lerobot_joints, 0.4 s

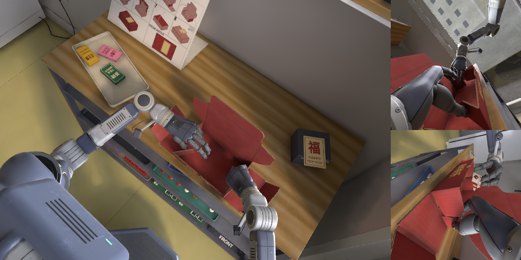R joints 60 54 -90 100 69 -42 -75, 536 -115 860, 70 3 -72, -4 100 0, 0, tips 11 40 124, 20 52 126, 6 52 122, -10 43 56, -22 41 51. L joints 46 37 -57 83 103 -75 -72, 480 54 904, 8 -63 -77, -9 77 -63, 83, tips 15 5 125, 24 -92 126, 6 -93 125, -10 -40 66, -22 -39 59. Torso joints 531. Base. Camera 121 -151 1889, 38 23 -89, 65 -76 8
{"right_j1.pos": 60.0, "right_j2.pos": 54.4, "right_j3.pos": -90.0, "right_j4.pos": 100.0, "right_j5.pos": 69.1, "right_j6.pos": -42.0, "right_j7.pos": -75.4, "right_grip.pos": 0, "right_thumb_x.pos": 11.0, "right_thumb_y.pos": 40.3, "right_thumb_z.pos": 124.0, "right_index_x.pos": 19.8, "right_index_y.pos": 52.4, "right_index_z.pos": 125.9, "right_middle_x.pos": 6.2, "right_middle_y.pos": 52.0, "right_middle_z.pos": 121.7, "right_ring_x.pos": -10.1, "right_ring_y.pos": 42.7, "right_ring_z.pos": 56.1, "right_little_x.pos": -21.8, "right_little_y.pos": 41.3, "right_little_z.pos": 51.1, "left_j1.pos": 45.6, "left_j2.pos": 37.5, "left_j3.pos": -56.5, "left_j4.pos": 82.7, "left_j5.pos": 102.8, "left_j6.pos": -74.6, "left_j7.pos": -71.8, "left_grip.pos": 86, "left_thumb_x.pos": 14.9, "left_thumb_y.pos": 5.1, "left_thumb_z.pos": 124.8, "left_index_x.pos": 23.6, "left_index_y.pos": -92.3, "left_index_z.pos": 126.0, "left_middle_x.pos": 6.2, "left_middle_y.pos": -93.2, "left_middle_z.pos": 125.4, "left_ring_x.pos": -9.7, "left_ring_y.pos": -40.4, "left_ring_z.pos": 65.9, "left_little_x.pos": -21.7, "left_little_y.pos": -39.3, "left_little_z.pos": 59.5, "t1.pos": 531.0, "forward.pos": 0.0, "left.pos": 0.0, "turn_left.pos": 0.0}

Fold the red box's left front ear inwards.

{"right_j1.pos": 59.2, "right_j2.pos": 54.2, "right_j3.pos": -90.5, "right_j4.pos": 97.9, "right_j5.pos": 69.9, "right_j6.pos": -42.5, "right_j7.pos": -76.1, "right_grip.pos": 0, "right_thumb_x.pos": 17.9, "right_thumb_y.pos": 67.0, "right_thumb_z.pos": 112.7, "right_index_x.pos": 19.5, "right_index_y.pos": 37.3, "right_index_z.pos": 119.3, "right_middle_x.pos": 5.5, "right_middle_y.pos": 43.8, "right_middle_z.pos": 119.0, "right_ring_x.pos": -10.5, "right_ring_y.pos": 42.2, "right_ring_z.pos": 55.8, "right_little_x.pos": -21.3, "right_little_y.pos": 41.3, "right_little_z.pos": 51.0, "left_j1.pos": 46.4, "left_j2.pos": 33.6, "left_j3.pos": -59.2, "left_j4.pos": 82.6, "left_j5.pos": 103.8, "left_j6.pos": -74.8, "left_j7.pos": -76.1, "left_grip.pos": 73, "left_thumb_x.pos": 15.2, "left_thumb_y.pos": 7.0, "left_thumb_z.pos": 124.7, "left_index_x.pos": 23.7, "left_index_y.pos": -77.8, "left_index_z.pos": 125.5, "left_middle_x.pos": 6.2, "left_middle_y.pos": -74.2, "left_middle_z.pos": 125.5, "left_ring_x.pos": -9.7, "left_ring_y.pos": -40.3, "left_ring_z.pos": 65.4, "left_little_x.pos": -21.4, "left_little_y.pos": -39.4, "left_little_z.pos": 59.0, "t1.pos": 530.3, "forward.pos": -0.1, "left.pos": -0.2, "turn_left.pos": 0.0}
